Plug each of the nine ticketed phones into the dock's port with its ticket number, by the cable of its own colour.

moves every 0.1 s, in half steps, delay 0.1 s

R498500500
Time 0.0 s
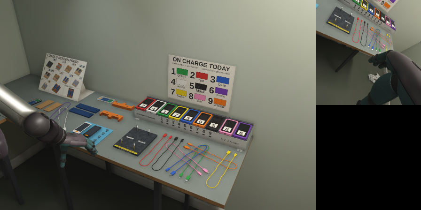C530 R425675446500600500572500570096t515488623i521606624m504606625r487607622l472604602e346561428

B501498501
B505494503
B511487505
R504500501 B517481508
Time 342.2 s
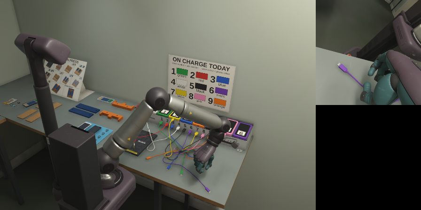C530 R556736487500600500417500444006t517532607i518562608m506543574r490540566l479539560e501641496

R502548456500524500500
R501542472500514500500
R499526486
hold
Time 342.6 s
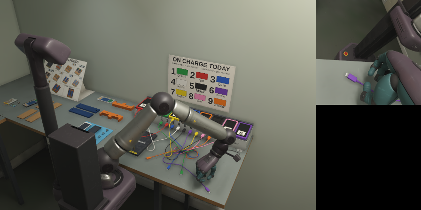C530 R557743482500600500412500453006t517532607i518562608m506543574r490540566l479539560e505644494

hold
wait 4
R498500502
hold
hold
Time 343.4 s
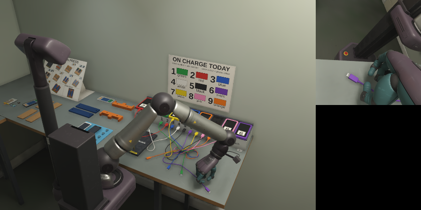C530 R557743482500600500412500453006t517532607i518562608m506543574r490540566l479539560e505645494

hold
R497514495
R497532493
R497542493
R499542496
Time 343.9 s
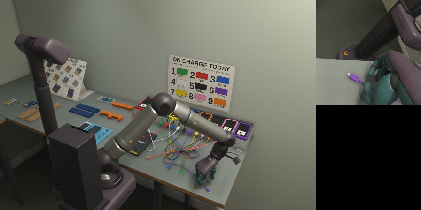C530 R557745481500600500412500453006t517532607i518562608m506543574r490540566l479539560e506645494

R498532498
R496522497
R498512500
R498504500
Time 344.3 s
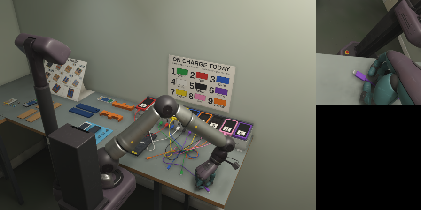C530 R557752481500600500412500453006t517532607i518562608m506543574r490540566l479539560e509648495

hold
Rt500504500i500495501
hold
Ri500495500
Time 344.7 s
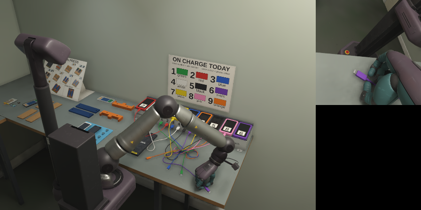C530 R556752481500600500412500453001t517535607i518559608m506543574r490540566l479539560e509648495

Rt500502500i501495500
Ri501495500
Rt500502500i500495500
Rt500503500i500497500
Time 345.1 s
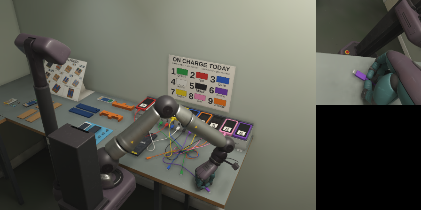C530 R556752481500600500412500453000t517537607i519553608m507543574r490540566l479539560e509648495

Rt500500499i500499500
Rt501504497i501495497m500500499r500501499l500500499
Rm500500498r500501498l500501498
hold
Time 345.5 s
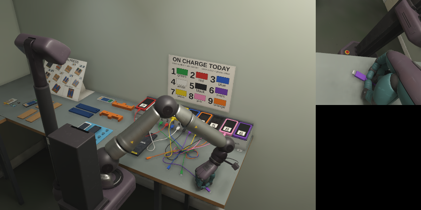C530 R556752481500600500412500453000t517538606i519552607m507543573r490541565l479539559e509649495

Rm500500498r500500498
Rt501504498i501495498l500500499
Rt501505498m500500498r500500498l500500498
Rt501506497i501494497m500500497r500501498l500500498
R498490500r500501498l500500498
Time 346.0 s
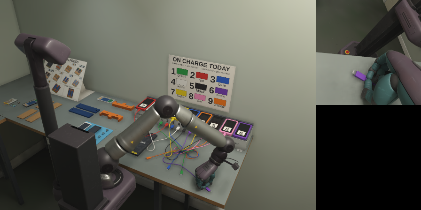C530 R556752481500600500412500453000t518538606i519552608m507544570r490541562l479540556e509648495

R498474500t501507496i502493496r500501498
R502450502500498500500t501508496i502492496m500500498l500501498
R505424505500496500500i500492495m500501498r499500498e477470492
R510404514500492500500t501510495m500500497r499501497l500501498e473468493
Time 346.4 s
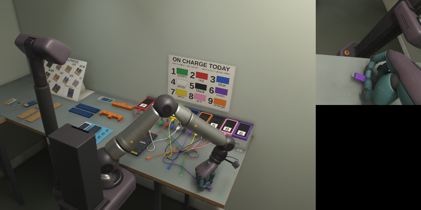C530 R557749481500600500412500453000t518538606i524550608m507544568r490542560l478540555e507647495

R516388523500490500500t501507496i497495496m500500498e470468495
R526396535502476500500t502508496i499493496r500500499
R538422548502456500500i500492495
R548456560504438501500t503509496i502492495m500500501r500500501l501500501
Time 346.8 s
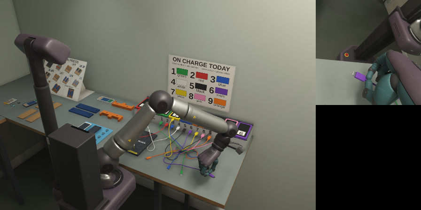C530 R560732485500600500415500447000t516538606i519551608m507544565r490542558l478541553e503642494

R555480569504428501500t502510495i501491494r500500501
R560492574506424503500m500500502
R561498576506424503500t503511494i502490493
R562500574504424503500i502489493
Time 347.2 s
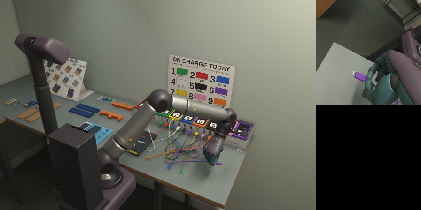C530 R570726497498600503446501416000t516538606i519551608m507544567r490542559l479541554e504645501

R561500576504424501500t503512493
R561498576504424501500t503513493i502488492l500499500
R563498577504424503500t503514492i502488491e514528521
R563498577503424505500i502487491
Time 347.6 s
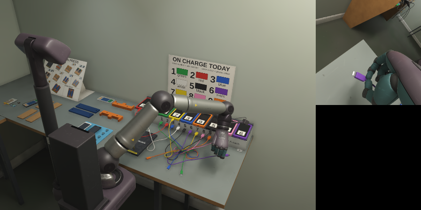C530 R580726509495600504482503402000t516538607i520551608m507544567r490542559l479541554e505648505

R564498575503426505500t503515491i503486490m500500499
R564498575501426504500
R564498575502426502500t503516490i503485489
R563500577502424502500
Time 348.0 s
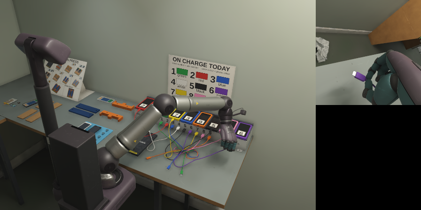C530 R592726523489599501532505405000t516538607i519551608m507544566r490542559l478540554e509656510

R561500576501424504500t504517489i504484488r500500499l500501499
R557506567499430504500
R548516558500442502500t504519488i504484487m500500499
R539530544500456500500
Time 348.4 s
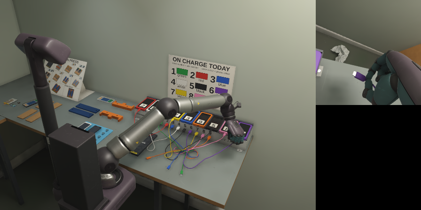C530 R602727536486599496568506427000t516538607i519551608m507544566r490542558l478541553e512663513

R528542534502470500500t504520487i504483486
R518542522
R508528512502492500500t504519488i504483487m500501498r500501498l501500499
Rt503514491i503487490l500501498
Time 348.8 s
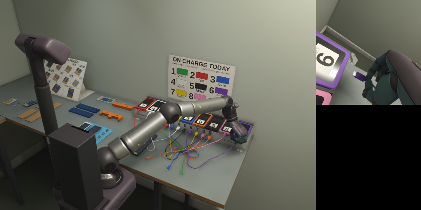C530 R607733541486599494579507439000t516538607i519551608m507544565r490542558l478541553e514668514

Rt503512493i502489492m500501498r500501498
R498498498500500498500
R498498498
hold
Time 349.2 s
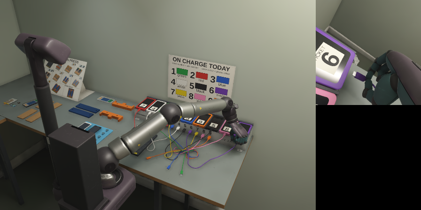C530 R608734542487599494580507441000t516538607i520551608m507545563r490543556l478542551e514669514

R498496500
R501494506498502500500
R503492515496502499500
R505494517
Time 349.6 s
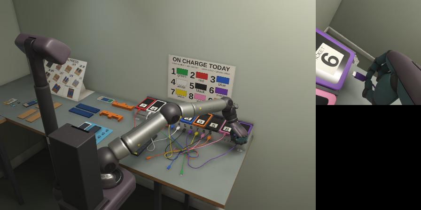C530 R608734542487599493580506440000t516538607i520551608m507545563r490543556l478542551e515671515

R505496517
R504498513
R502498511
Rt503513492i502488491
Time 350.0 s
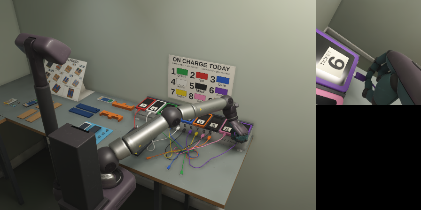C530 R609733544487599492580505440000t516538607i520551608m507545563r490543556l478542551e516676517

Rt504515491i503486490
Rt504517489i503484488
Rt504519487i504482486
Rt505522485i505481483
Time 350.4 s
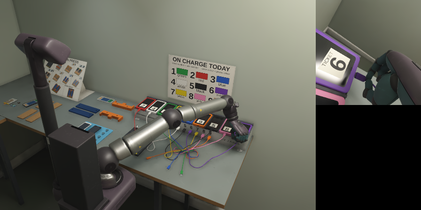C530 R609733545487599492580505440000t516538607i519551609m507545563r490543556l478542551e516678518

Rt505523483i505479481
R499498506
R500496510
R501496514
R503496517
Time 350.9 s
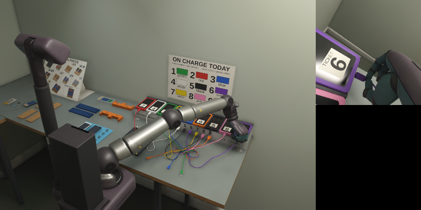C530 R610733545487599492580505440000t516539607i519551609m507545563r490543556l478542551e517680518

R501498514
hold
R499496508
R498496502
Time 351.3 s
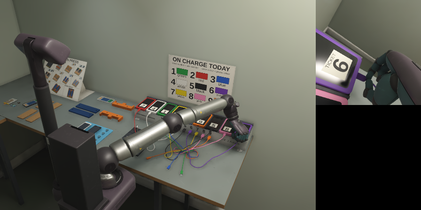C530 R610733546487599492579505439000t515539607i519551609m507545563r490543556l478542551e517685519

R498496500
hold
hold
hold
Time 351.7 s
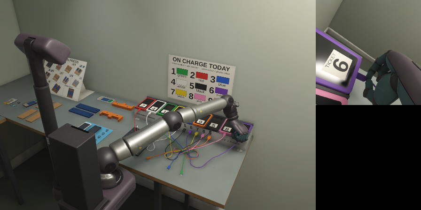C530 R610733546487599492580505440000t515539607i519551609m507545563r490543556l478542551e517682519

Ri505479481
Rt505517489i504485487m500499502r500499502l501499501
Rt503504497i501499495m500498507r500499504l501498505
Rt502495500i499509499m499499509r500497507l501497506
Rt503493500i499511499m499500507r500498507l501498506
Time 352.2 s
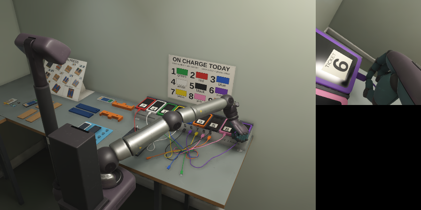C530 R610733546487599492580505440000t515539606i519553608m507543568r490542559l478540554e517681519

Rt502492501i498510501m500500505
Rt502494500i499504500m500500502
Ri500500501m500500501r500500502l500500501
Rt500501500i500499500l500500501
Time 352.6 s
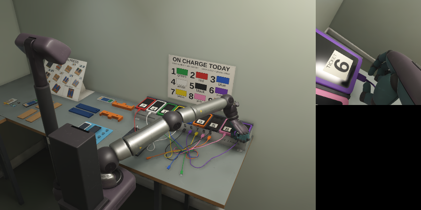C530 R610733547487599492580505440008t518530606i518563608m506543574r490540565l479539559e517682519

Ri500499500
hold
hold
R498498498500498498500
R498492498503492492500
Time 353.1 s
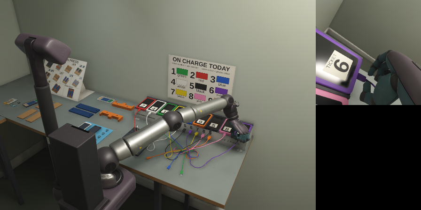C530 R610733547488599492580505440006t518532607i518562608m506543574r490540566l479539559e517681519

R496488497508486487500
R494482497513482484500
R479478494513472484500
R456472494510458488500e447370446
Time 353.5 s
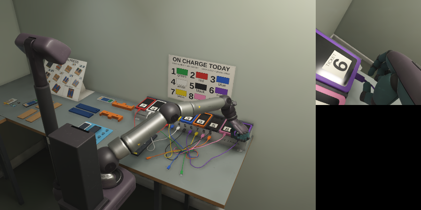C530 R610732546495600496585503447006t518532607i518562608m506543574r490540566l479539559e513669516

R428474491508444491500e435364433
R402482490505434495500e428374424
R386494488502430498500
R380498488500428500500
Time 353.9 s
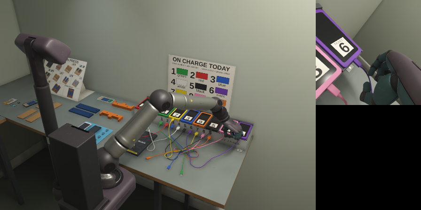C530 R599728545501600500597499477006t518532607i518562608m506543574r490540566l479539559e503647505

R379500486500426502500
R381500486500426502500
R381500486500426502500
R381500486500426500500
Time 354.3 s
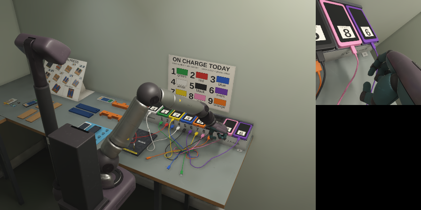C530 R576728543500600499597500525006t518532607i518562608m506543574r490540566l479539559e489630488

R381502486500426502500
R381502486500426502500e485488381
R382502487500426502500
R382500487502426502500
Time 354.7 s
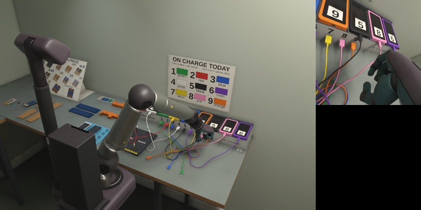C530 R559728541501600499581500559006t518532607i518562608m506543574r490540566l479539559e485626476

R382498487502426502500
R382498487502426502500
R382496487502426502500
R382496489502426502500
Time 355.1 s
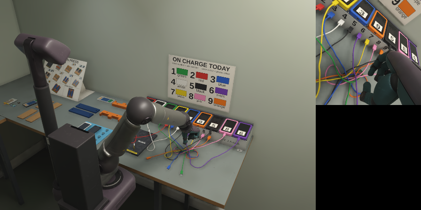C530 R536728539501600499544500590006t518532607i518562608m506543574r490540566l479539559e485631450

R382496489502424502500
R382496487502424502500e538576405
R382498487499426504500e543578422
R384500487499426504500e546576439
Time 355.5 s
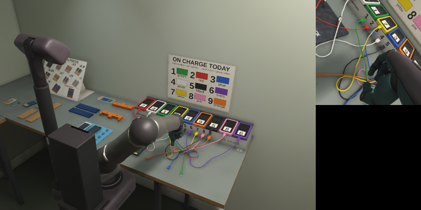C530 R516728538501600500501500600006t518532607i518562608m506543574r490540566l479539559e490642434

R394508489499430504500
R410518490500436502500
R428534493500450502500
R444550494500466502500
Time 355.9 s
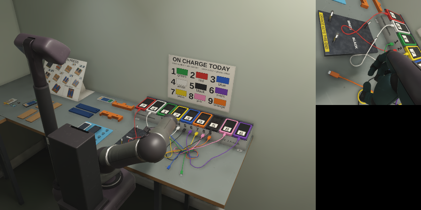C530 R501730536501600500467501594006t518532607i518562608m506543574r490540566l479539559e496650429

R458560496500478502500
R470562497500486502500
R482550499500490502500
R490530498
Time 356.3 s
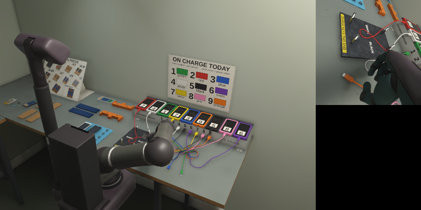C530 R494741536500600500454500589006t518532607i518562608m506543574r490540566l479539559e503656431

R496512499
hold
hold
R498518498500506500500
R496534497502510500500
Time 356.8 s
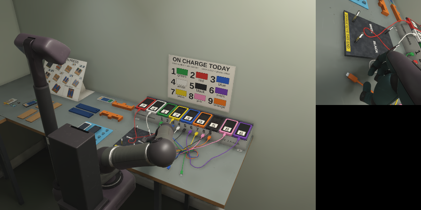C530 R494743536500600500453500588006t518532607i518562608m506543574r490540566l479539559e504657432

R494544497
R496542499
R498534500
R498524500
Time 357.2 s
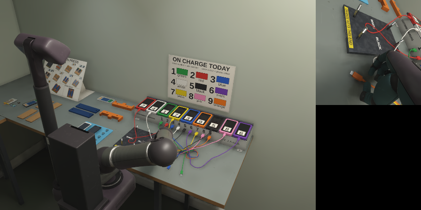C530 R493750535499600500457500590006t518532607i518562608m506543574r490540566l479539559e506658434

R498514500
hold
hold
Rt500502499i500497499r500500499
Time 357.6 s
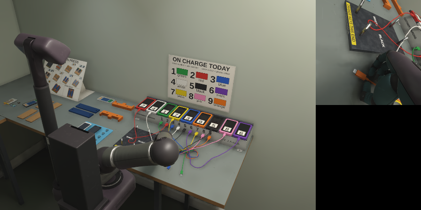C530 R493752535500600501457499590006t518532606i518562607m506543574r490540566l479539559e507658434

Rt501510495i502490495m500500498r500500498l500501498
Rt502517491i504484491m500500497r500500497l501500497
Rt503519489i504483490m500500497r500500497l501500497
Rt502516491i503486492m500500497r500500497l501501497
Rt502517490i503485491m500500497r500500497l501500498
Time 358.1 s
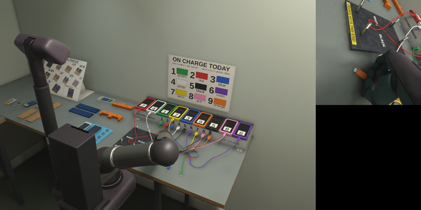C530 R493752535500600500457499590000t518539604i519555605m506543570r490540563l479539556e507658434

Rt502514492i503487493m500500497r500500497l500500498
Rt502515491i503485492m500500497r500500497l500500498
Rt502517489i504483490m500500497l500500498
Rt502520486i504481487m500500497r500501498l500501498
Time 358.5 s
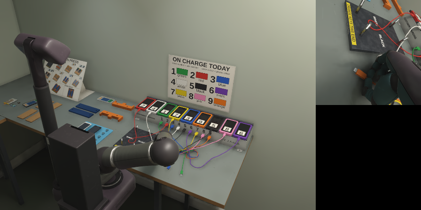C530 R493752535500600500457499590000t519540605i519555606m506543567r490540560l479539554e507658434

Rr500501498
Rm500501498
Ri504480486r499501499l500501499
R500492500
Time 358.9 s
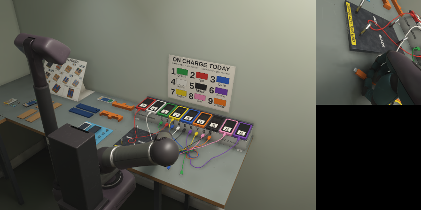C530 R493752535500600501457499590000t519540605i519554607m506544563r490541557l479541552e507658434

R500476500
R504452501500502498500t502520487i504481487m500501499r500501499l500501499
R508424503500506498500t502516490i503485490
R515402509498510498500r500502499
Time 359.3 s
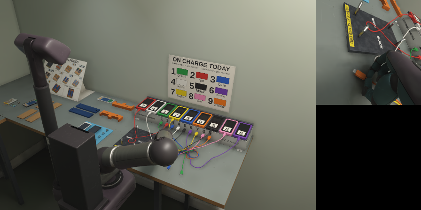C530 R494747535500600501457500591000t518540606i519554608m506545563r490542556l478542551e503656432

R524386514498514500500t502517489i504483489e456464484
R533398520498526500500t502519487i504482487
R540426526500546500500t503521485i505480485
R548458529500564498500t503523483i505479483
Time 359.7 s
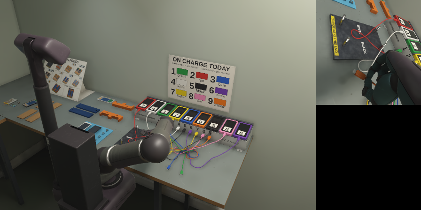C530 R498730538501600500468501595000t518540607i519554608m506545562r490543556l478542550e495648431

R553480534499574496500
R559492535499576496500
R561498535499578496500
R561500535499576496500
